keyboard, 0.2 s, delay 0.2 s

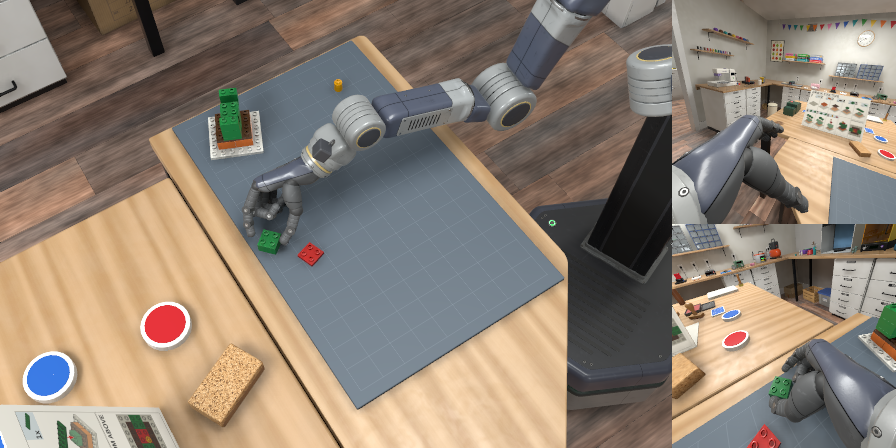R -155 1086 650, -20 71 -68, -96 0 29, 26, tips 15 18 124, 15 76 126, 7 43 75, -10 41 66, -21 39 59. L 406 839 479, -76 64 -4, 21 30 93, 96, tips 15 12 123, 21 -106 124, 4 -106 125, -13 -107 122, -28 -104 102. Base. Camera 1125, -3 85 52, 100 4 0

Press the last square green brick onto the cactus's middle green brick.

R> f3 x8 index 0 -2 1
